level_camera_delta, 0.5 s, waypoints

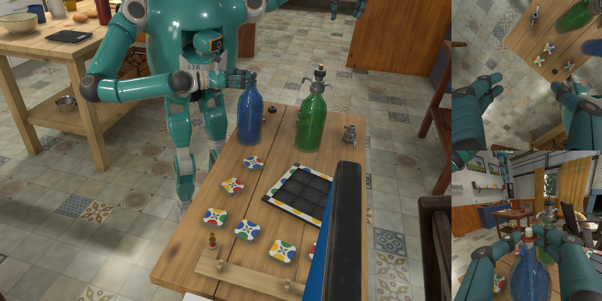R 85 448 1047, 97 0 23, 23 1 -97, 16, tips 0 -16 145, 12 16 146, -12 17 146. L 430 297 1243, 1 100 0, -94 1 -34, 80, tips 0 49 146, 12 -47 147, -12 -47 147. Base. Camera 708, 0 59 81, 100 -1 0

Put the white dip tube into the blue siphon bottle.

R500501500499500500505t500497500i500503500m500503500 L522542480494491510470t500483500i500517500m500517500 B500500500
